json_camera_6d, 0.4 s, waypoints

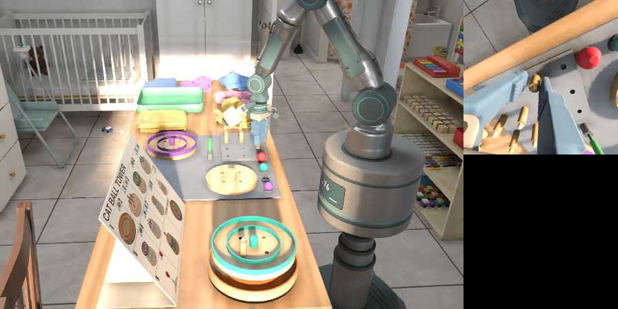R 100 -48 1737, -1 88 48, -61 37 -70, 25. Base. Camera 823, 1 -88 -47
{"arm": {"position": [0.100, -0.048, 1.737], "rotation": [0.794, 0.297, -0.531, -0.608, 0.374, -0.700], "gripper": 0.025}, "base": [0.000, 0.000, 0.000]}

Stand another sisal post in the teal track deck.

{"arm": {"position": [0.100, -0.046, 1.741], "rotation": [0.794, 0.298, -0.530, -0.608, 0.374, -0.700], "gripper": 0.012}, "base": [0.000, 0.000, 0.000]}
